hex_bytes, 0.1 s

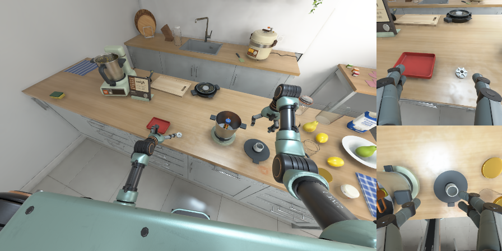R 415 568 433, 0 100 0, 92 0 -40, 74, tips 0 -46 145, 12 45 147, -12 45 147. L -157 656 460, 20 57 80, 95 7 -29, 126, tips 0 75 145, 12 -74 147, -12 -74 147. Base. Head 8 52. Camera 763, 0 79 61, 100 0 0

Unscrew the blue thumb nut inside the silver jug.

7CA6EB7E67FF7FF96F69B800800800800800800800800800800800800800800800000800800800800800800800800800800800800800800
